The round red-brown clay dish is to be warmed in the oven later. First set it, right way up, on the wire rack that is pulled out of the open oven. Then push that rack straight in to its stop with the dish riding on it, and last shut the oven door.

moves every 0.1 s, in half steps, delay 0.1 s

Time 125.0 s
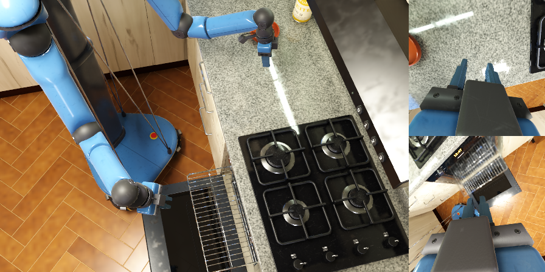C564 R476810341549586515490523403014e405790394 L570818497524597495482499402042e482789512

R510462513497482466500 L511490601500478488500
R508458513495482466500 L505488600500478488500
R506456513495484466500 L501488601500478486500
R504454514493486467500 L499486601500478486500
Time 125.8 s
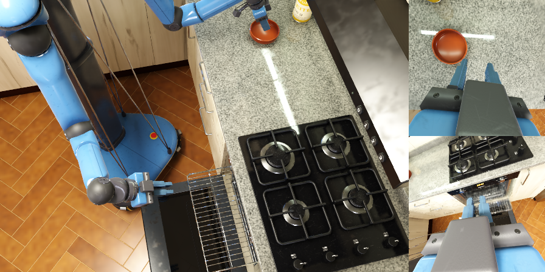C564 R478790348581554524523509403014e398793398 L569813540543590506514500401042e472793524

R494454511492490471500 L493494535501492496500
R495464509494492477500 L496498515
R499478504496496486500
R500492500
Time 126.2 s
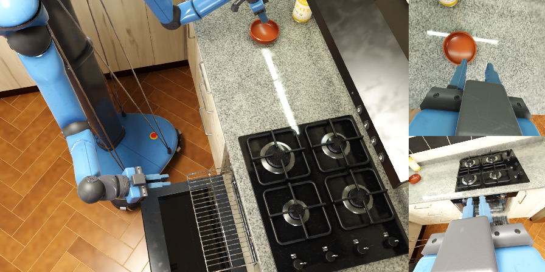C564 R477782350587541527529501404014e396793399 L568812545544589508517500401042e471793525

R500498500500500498500
hold
hold
R500504500 L500504500
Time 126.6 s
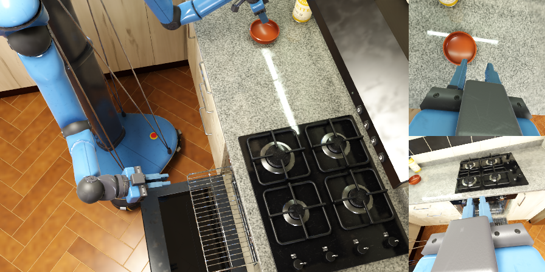C564 R477782350588540526529500404014e396793400 L568812544544589508517500402042e471793525

R500516500e500516500 L500516500e500518500
R500532502e500534500 L500532500e500536500
R500544500e500544500 L500544500e498544500
R500552500e498544502 L500550500e496544499
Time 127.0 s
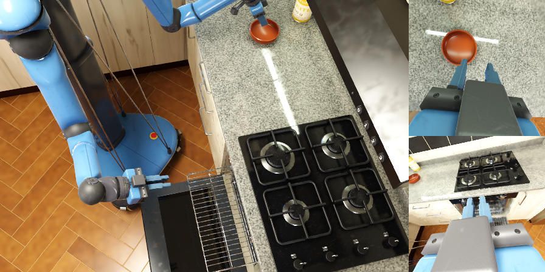C564 R477789350588540526529500404014e396800400 L568819544544589508517500401042e471799525

R500550500e498542502 L500550500e496544499
R500544500e500542500 L500544500e498542498
R498538500e500540500 L500538500e500542500
R498538500e500540500 L500538500e500542500
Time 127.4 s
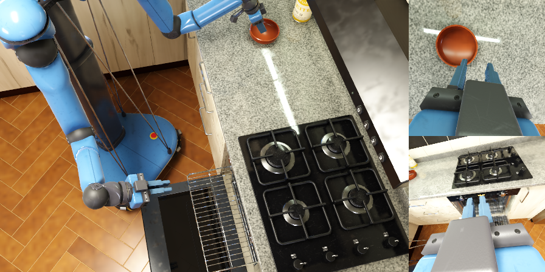C564 R477799350588540526529500404014e396809400 L568829544544590508517500401042e471809525

R500540500e500540500 L500538500e500540500
R500534500e502540498 L500532500e502540500
R500518500e503532493 L500518500e504532501
hold
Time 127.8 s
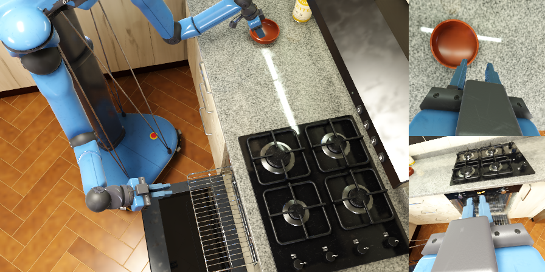C564 R477806350588540526529500404014e396816400 L568836544544589508517500401042e471815525

hold
hold
hold
hold
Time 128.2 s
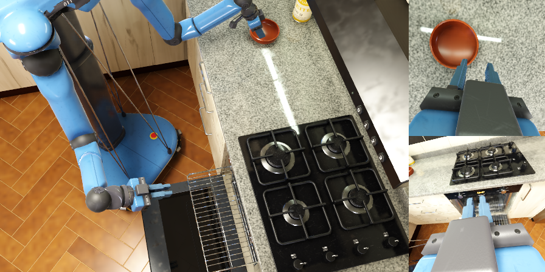C564 R477806350588540526529500404014e396817400 L568836544544589508517500401042e472817525

L513516504500500500496
L528530508
L538540512500498500500
L543546514
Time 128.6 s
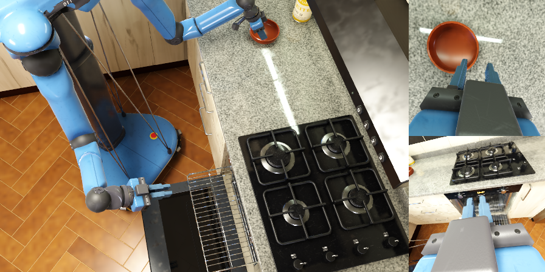C564 R477806349588540526529500404014e396817400 L573842546544590508518500402042e474816525

L534542511
L521536507
L512532502
R498500500 L506530501
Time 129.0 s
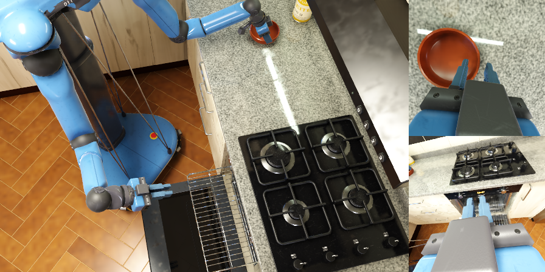C564 R477806350588540526529500404014e396817400 L579850548544590508518500402038e477815526

L504530501
L502528502
L502516500
hold
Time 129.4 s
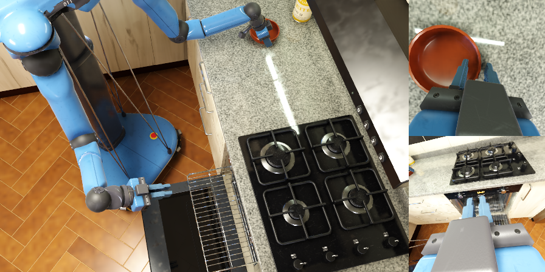C564 R477806350588540526529500404014e396817400 L580856548544590508518500402038e477815526

L500500500
L498500500500500498462
hold
hold
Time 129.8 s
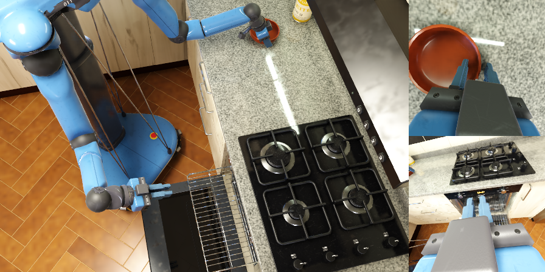C564 R477806350588540526529500404014e396817400 L580856548545589508518500402038e476815526

hold
hold
hold
hold
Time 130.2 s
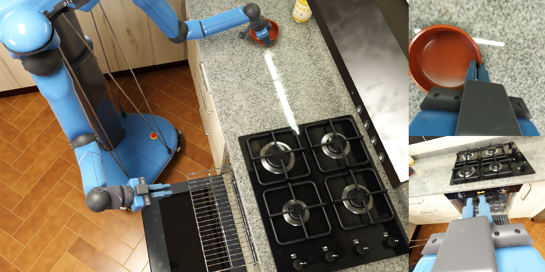C564 R477806350588540526529500404014e396817400 L580856548545589509518500402007e476815526

hold
hold
L502500500498500500500
hold
hold
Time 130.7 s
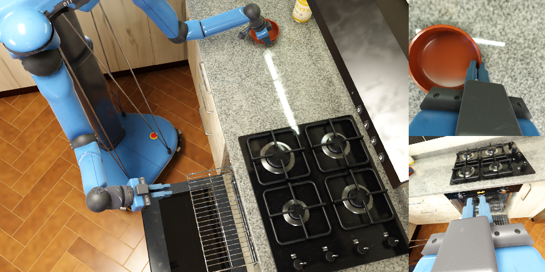C564 R477806350588540526529500404014e396817400 L580856548544589509518501402007e476815526

hold
L494474499500500500500
L490446498502502502500
L486422488504502501500
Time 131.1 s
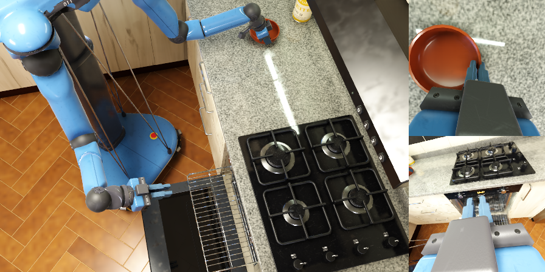C564 R477806350588540526529500404014e396817400 L579852548544589509518501402006e476815526

L486408472508504501500
L491428439508510501500
L498460409504514499500
L504482394504516499500
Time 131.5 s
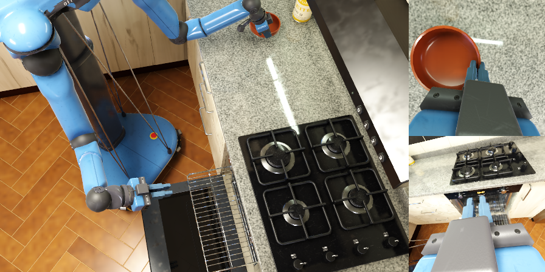C564 R477806350588540526529500404014e396817400 L577838541544589511514505401006e478815524

L506492390502518500500
L504494390502518500500
L500494391502516500500
L497492389502516500500
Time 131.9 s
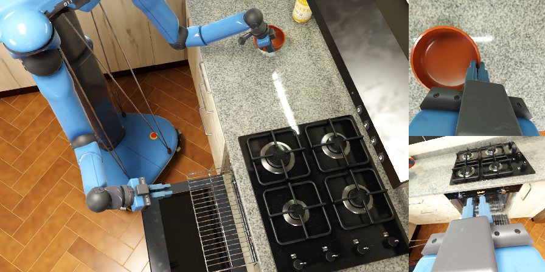C564 R477806350588540526529500404014e396817400 L578835517545589507502507400006e478815516

L493492390502518500500
L489494390500518500500
L485494391500516500500
L482494394500516500500
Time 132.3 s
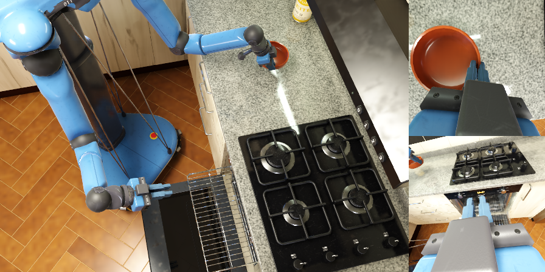C564 R477806350588540526529500404014e396817400 L577834489545589501488507401006e479813507

L478494394500518500500
L474494395500518500500
L472494393500516498500
L468494396500516498500
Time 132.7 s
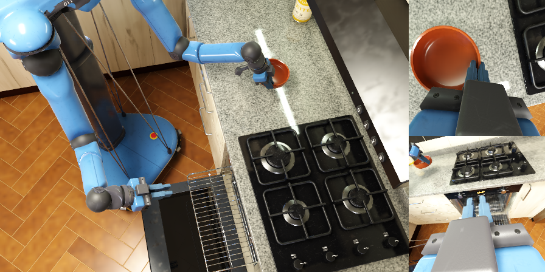C564 R477806350588540526529500404014e396817400 L572834466545589495475507403006e479812499

L462494397500516500500
L460496397500516500500
L456496399502516500500
L453496402500516500500
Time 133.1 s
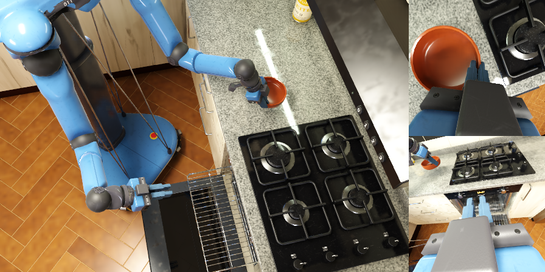C564 R477806350588540526529500404014e396817400 L565833445545589490465507406006e478811493

L451496404500516500500
L447496405500516500500
L443496405500516498500
L440496408500516498500
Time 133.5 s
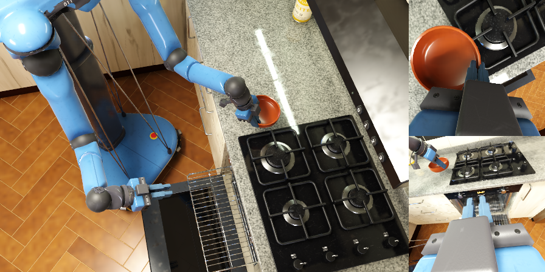C564 R477806350588540526529500404014e396817400 L555833424543589485454507411006e476808484

L438496410500516500500
L434496413500514500500
L432496413500514500500
L429498416500516500500
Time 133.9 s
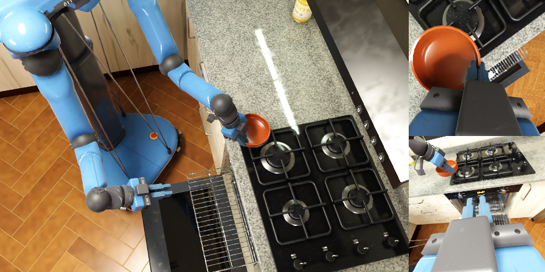C564 R477806350588540526529500404014e396817400 L541832403541589480445507417006e472806476

L425496418500516500500
L422496423500514498500
L422496425500514498500
L420498427500514500500
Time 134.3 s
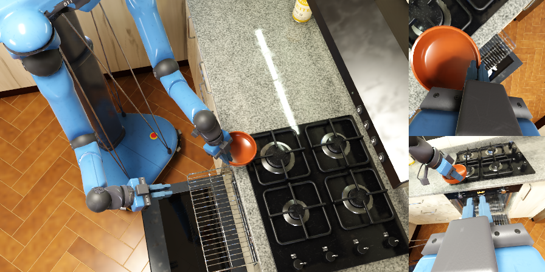C564 R477806350588540526529500404014e396817400 L525832385539589476436507424006e467802467

L420496427500514500500
L420496429500514500500
L425496432500514500500
L439496445500510500500
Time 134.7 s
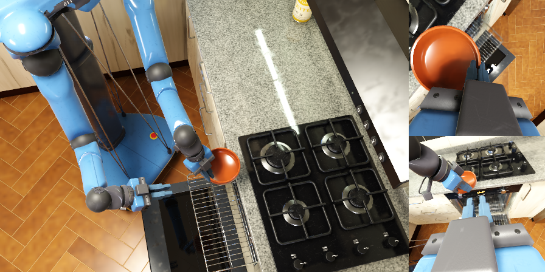C564 R477806350588540526529500404014e396817400 L506832366535589471427507432006e460796457

L456496462500508498500
L477496481
hold
L500498502500500500500
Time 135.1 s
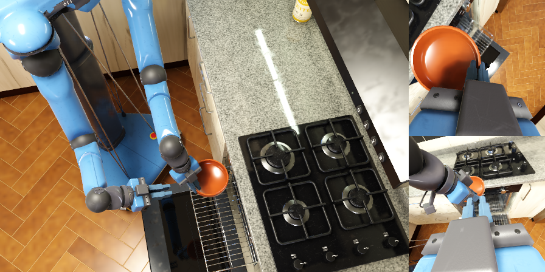C564 R477806349588540526529500404014e396817400 L498832359534589470424507436006e458793453

hold
hold
R500502500 L500502500
R498508500e500508500 L500506500e500508500
